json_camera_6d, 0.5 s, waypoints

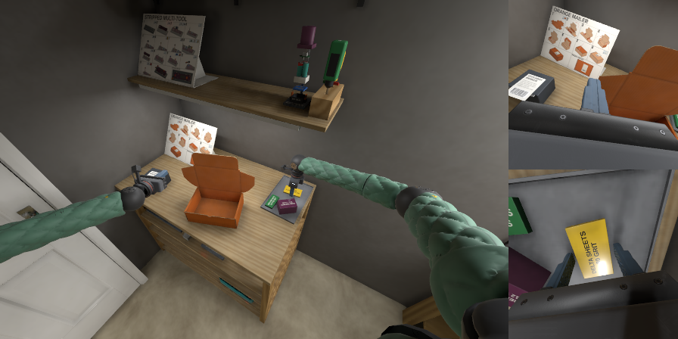R 230 121 1115, 0 75 66, 41 -60 68, 68. L -413 16 869, 16 -43 89, 99 11 -12, 0. Base. Camera 851, 0 -75 -66
{"right": {"position": [0.230, 0.121, 1.115], "rotation": [-0.911, -0.277, 0.305, 0.412, -0.604, 0.682], "gripper": 0.068}, "left": {"position": [-0.413, 0.016, 0.869], "rotation": [0.046, -0.895, -0.445, 0.987, 0.110, -0.120], "gripper": 0.000}, "base": [0.000, 0.000, 0.000]}

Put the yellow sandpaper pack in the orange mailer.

{"right": {"position": [0.230, 0.122, 1.116], "rotation": [-0.911, -0.281, 0.302, 0.412, -0.609, 0.677], "gripper": 0.062}, "left": {"position": [-0.413, 0.017, 0.868], "rotation": [0.046, -0.894, -0.445, 0.987, 0.110, -0.120], "gripper": 0.000}, "base": [0.000, 0.000, -0.001]}
